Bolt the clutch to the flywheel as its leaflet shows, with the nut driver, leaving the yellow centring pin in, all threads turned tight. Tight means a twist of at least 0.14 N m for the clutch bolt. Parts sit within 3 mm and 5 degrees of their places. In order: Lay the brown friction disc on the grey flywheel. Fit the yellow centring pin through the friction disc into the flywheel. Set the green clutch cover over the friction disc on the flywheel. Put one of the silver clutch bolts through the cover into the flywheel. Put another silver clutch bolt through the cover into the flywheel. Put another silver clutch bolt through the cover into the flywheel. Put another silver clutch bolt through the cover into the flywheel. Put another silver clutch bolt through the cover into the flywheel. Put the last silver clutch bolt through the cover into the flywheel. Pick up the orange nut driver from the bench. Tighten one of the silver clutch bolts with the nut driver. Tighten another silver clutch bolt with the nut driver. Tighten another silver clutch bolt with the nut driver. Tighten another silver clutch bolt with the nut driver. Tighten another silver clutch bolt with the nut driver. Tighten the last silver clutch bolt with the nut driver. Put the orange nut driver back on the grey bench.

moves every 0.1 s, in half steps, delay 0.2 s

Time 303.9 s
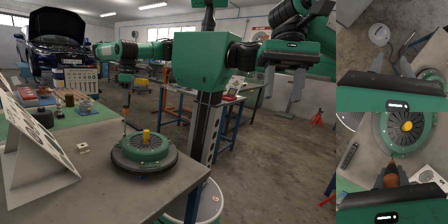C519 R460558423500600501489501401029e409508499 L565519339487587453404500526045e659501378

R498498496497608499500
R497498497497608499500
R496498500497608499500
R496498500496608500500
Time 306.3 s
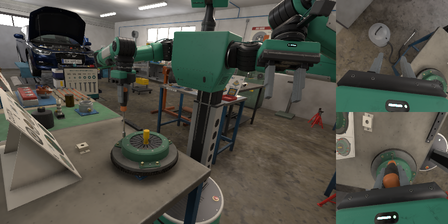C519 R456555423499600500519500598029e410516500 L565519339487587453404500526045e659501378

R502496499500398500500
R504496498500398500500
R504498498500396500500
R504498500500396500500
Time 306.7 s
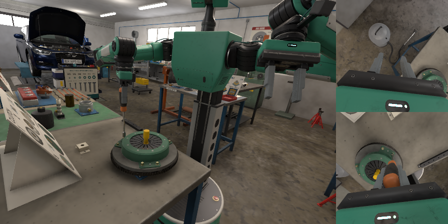C519 R457555422499600500444500583029e410514499 L565519339487587453404500526045e659501378

R505498502500396500500
R505498502500396500500
R506498504500396500500
R506498504502396499500
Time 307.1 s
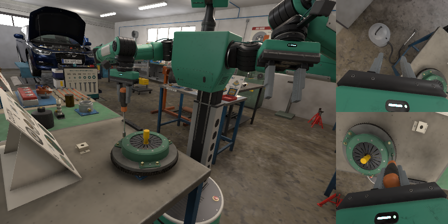C519 R458556421500600499400500509029e409512499 L565519339487587453404500526045e659501378

R505498506502396499500
R505498506500396500500
R503498507500398500500
R502496508500396500500
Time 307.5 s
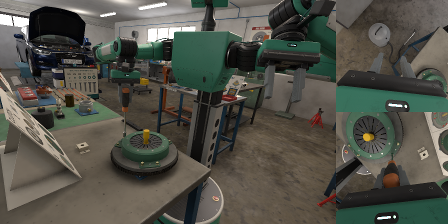C519 R459556421500600500423500436029e409510499 L565520339487587453404500526045e659501378

R502496508500396500500e498488501
R500498509500396500500e498486501
R500498509502396499500
R500498509502396499500
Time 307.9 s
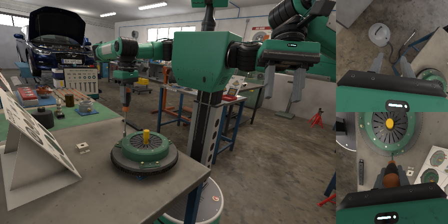C519 R460556423500600500490500400029e409507499 L565519339487587453404500526045e659501378

R498498510500396500500
R495498509500396500500
R494498507501398502500
R495498504501396502500
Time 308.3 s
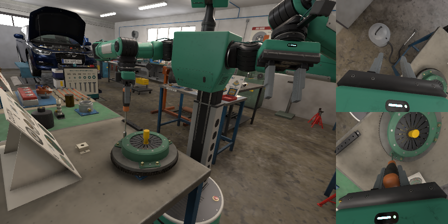C519 R459555424501600500563500422029e408506501 L565519339487587453404500526045e659501378

R495498504500400500500
R495498504502416499500
R495498504500440500500
R497500503500468500500
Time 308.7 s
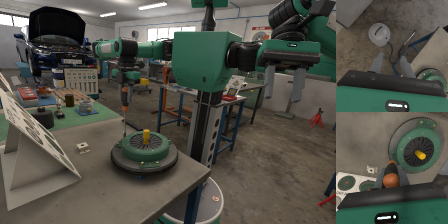C519 R458556424500600501599500483029e408505501 L565519339487587453404500526045e659501378

R499504503
R501508502500498500500
R501510502
R500506504
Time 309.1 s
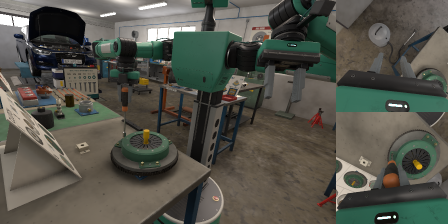C519 R458556424500600501600500497029e408505501 L565519339487587453404500526045e659501378

hold
hold
hold
R503498503500546500500
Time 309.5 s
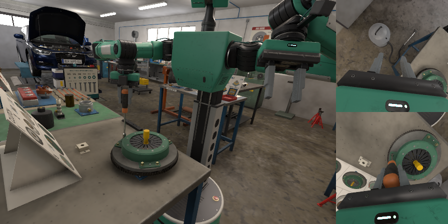C519 R458558424500600501600500498029e408506501 L565519339487587453404500526045e659501378

R505498502500590500500
R507498501498606501500
R505498502497608499500
R504498500499608498500e504506494
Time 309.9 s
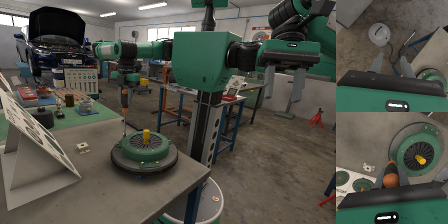C519 R459558424500600501590501456029e408507501 L565519339487587453404500526045e659501378

R504498498499608498500
R505498497499608498500
R503498497497608499500
R503498497497608499500
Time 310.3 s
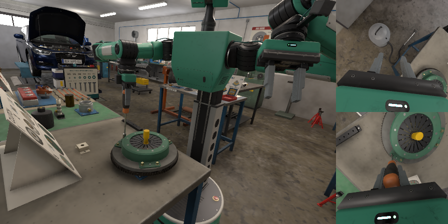C519 R459558423500600501519501402029e409509500 L565519339487587453404500526045e659501378

R500498496497608499500
R500498496497608499500
R498498496497606497500
R497498497497608497500
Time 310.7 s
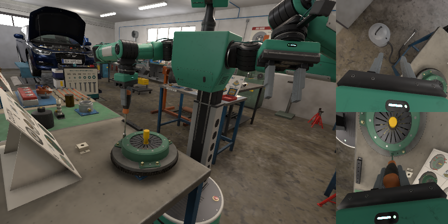C519 R459558422500600501451501413029e410511498 L565519339487587453404500526045e659501378

R496498500497610499500
R496498500497608499500e498506505
R496498500497608499500
R495498503497608499500
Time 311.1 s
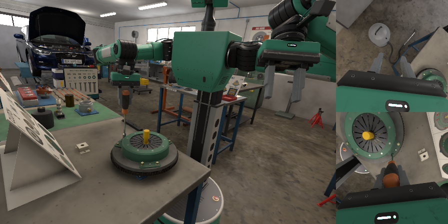C519 R459558421500600501403500476029e410513499 L565519339487587453404500526045e659501378

R495498503496608500500
R495498504496608500500
R495498504497606499500
R496498506497608499500
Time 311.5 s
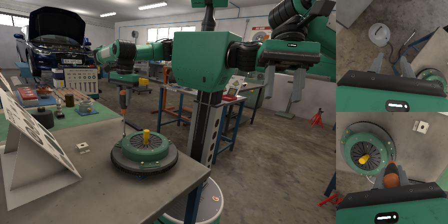C519 R457558421499600500422499563029e410515499 L565519339487587453404500526045e659501378

R497498508497610499500
R497498508496608500500e498498505
R499498507497606499500e494480505
R501498506498608501500
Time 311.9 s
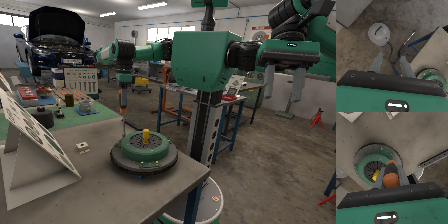C519 R456558422499600501482499598029e410517500 L565519339487587453404500526045e659501378

R502498508498602501500
R501494506498564501500
R500490504
R499486503
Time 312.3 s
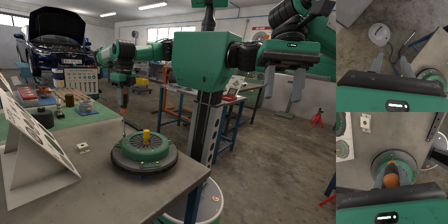C519 R457558423499600501554499584029e410516501 L565520339487587453404500526045e659501378

R499486503498494501500
R500492500500458500500
R499496498500416500500
R499498498500398500500
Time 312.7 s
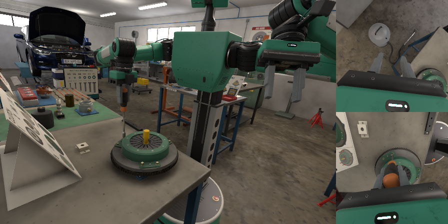C519 R456556423499600500552500585029e409515501 L565519339487587453404500526045e659501378

R499498498500396500500
R503498497500398500500
R503496497500396500500
R504496498500396500500
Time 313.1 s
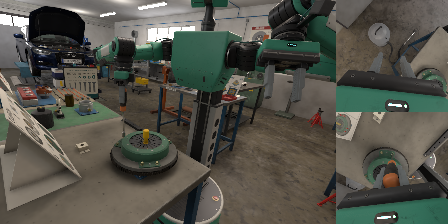C519 R456556422499600500480500598029e409513500 L565519339487587453404500526045e659501378

R504498500500396500500
R504498500500396500500
R505498502500398500500
R505498502500396500500
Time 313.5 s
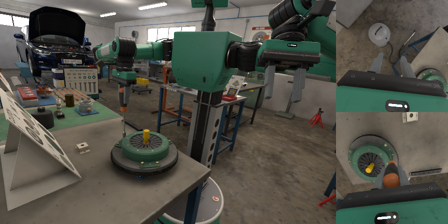C519 R457556421500600499417500555029e409511499 L565519339487587453404500526045e659501378

R506498504500396500500
R506498504502396499500
R505498506502396499500
R503496507500396500500e499486498
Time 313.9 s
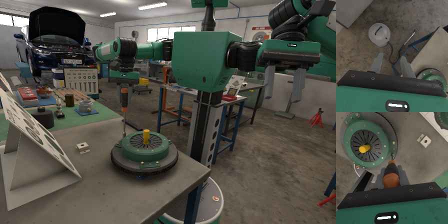C519 R459556421500600500404500471029e409509499 L565519339487587453404500526045e659501378

R503498507500396500500e499486498
R504498509500396500500
R502498510500398500500
R500498509500398500500
